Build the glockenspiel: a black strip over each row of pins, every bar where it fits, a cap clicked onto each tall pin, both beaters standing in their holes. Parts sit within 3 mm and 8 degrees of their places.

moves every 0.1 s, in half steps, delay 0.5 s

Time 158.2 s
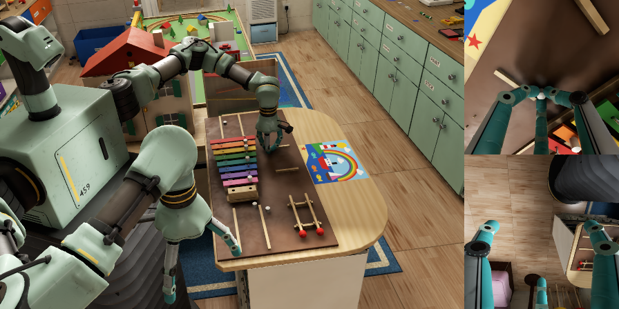C536 R472642364500600500535500594142t500418647i571541647m429541647e430602311 L518710542500600500479500402008t500512646i511494646m490494646e456624564

L403488424502530501500e465514512
L424514440502522501500e480514507
L449528461499514502500
L473526480
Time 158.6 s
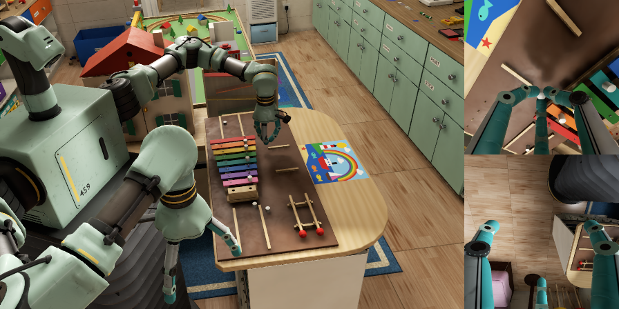C536 R472642364500600500535500594142t500418647i571541647m429541647e430602311 L515697539500600500476500403008t500512646i511494646m490494646e451623567

hold
hold
hold
hold
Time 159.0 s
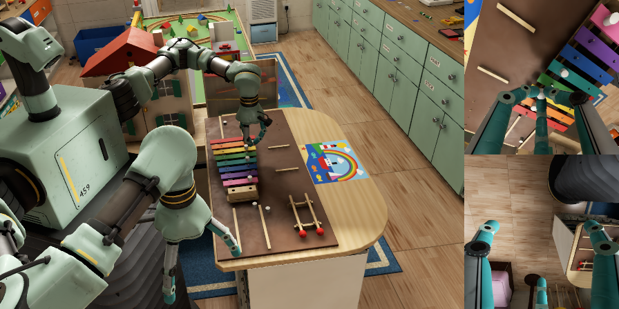C536 R472642364500600500535500594142t500418647i571541647m429541647e430602311 L501693528501600501462501408008t500512646i511494646m490494646e444625569

hold
L497498501
L497500501
L497502501
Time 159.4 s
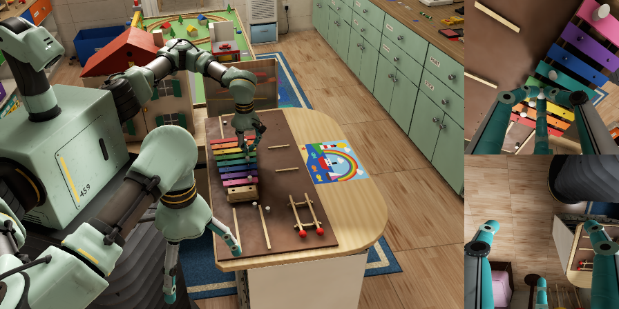C536 R472642364500600500535500594142t500418647i571541647m429541647e430602311 L498696526500600500459500409008t500512646i511494646m490494646e444626569

L496504500
L496506500
L496508500
L498508499
L498508499
hold
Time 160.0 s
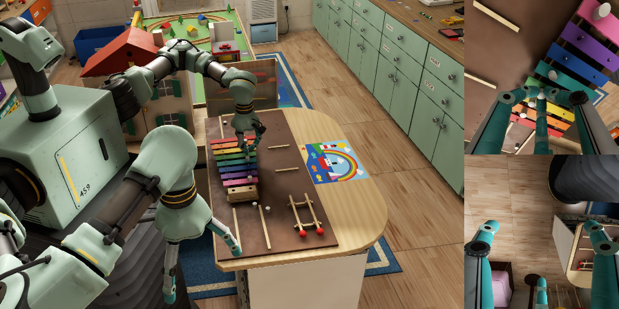C536 R472642364500600500535500594142t500418647i571541647m429541647e430602311 L498697526500600500459500409008t500512646i511494646m490494646e444626570

hold
hold
hold
L497504498t500482489i478512484m521513484
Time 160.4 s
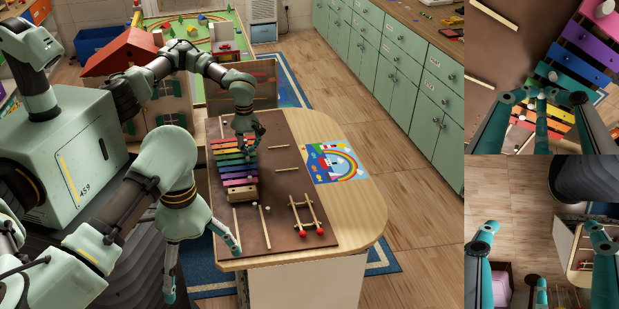C536 R472642364500600500535500594142t500418647i571541647m429541647e430602311 L498698526500600500459500409008t500512646i511494646m490494646e444626570

L497510498t500481489i476513483m523514483
L498518499
L498518499
L497516501
L496514500
hold
